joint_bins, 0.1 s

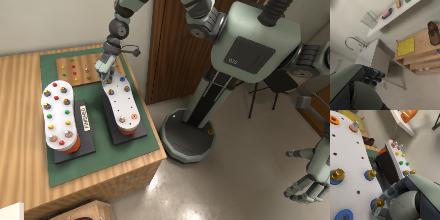R joints 147 18 -59 122 -43 6 -34, 379 -477 188, 0 1 -100, 98 -22 0, 3, tips 12 29 104, 13 53 105, 6 37 60, -8 34 53. L joints 150 21 49 97 56 -18 -17, 546 135 380, 0 0 -100, -100 0 0, 81, tips 13 10 103, 18 -89 104, 3 -89 105, -11 -90 102. Torso joints 810. Base. Camera 750 -158 737, -53 -8 -84, -38 91 15

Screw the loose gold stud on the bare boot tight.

126 114 142 134 161 136 182 0 128 128 128 128 128 128 128 128 128 128 128 127 128 128 128 128 128 128 128 255 128 128 128 128 128 128 128 128 128 128 128 128 128 128 128 128
